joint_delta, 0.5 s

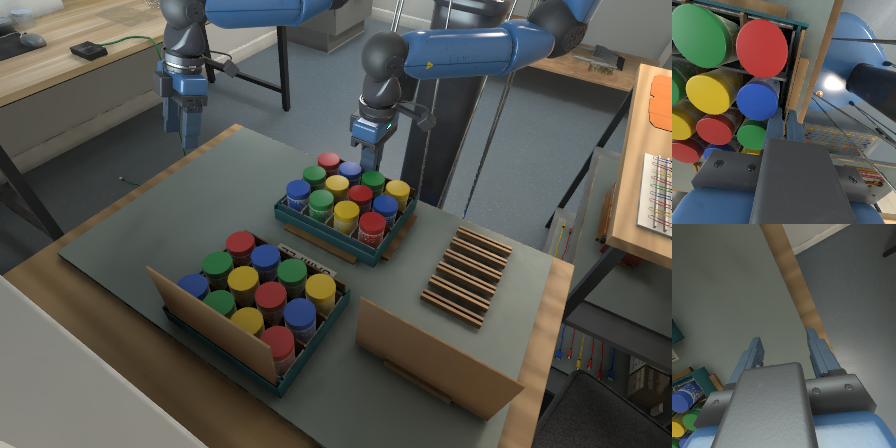R joints 15 4 96 0 -82 0, 511 -332 114, 29 -7 -95, -26 -97 -1, 63. L joints -40 -3 96 0 -93 -50, 342 0 66, 1 0 -100, -100 -1 -1, 8. Torso joints 808. Base. Camera 899 249 546, -59 -34 -73, -53 85 4

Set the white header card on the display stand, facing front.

R500501499500500500500 L549511563501426451505 B500500500
